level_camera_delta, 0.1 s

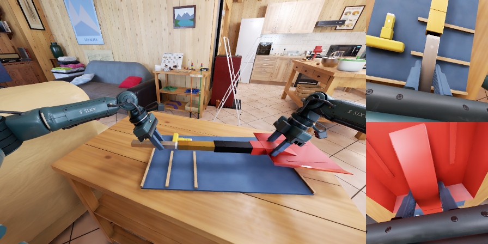R 342 352 401, -42 91 3, -4 2 -100, 42. L -87 346 417, 48 88 -1, -6 1 -100, 24. Base. Camera 435, 0 50 86, 100 0 0

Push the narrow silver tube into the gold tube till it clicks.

R500498500500500501490 L511499500501500500476 B500500500
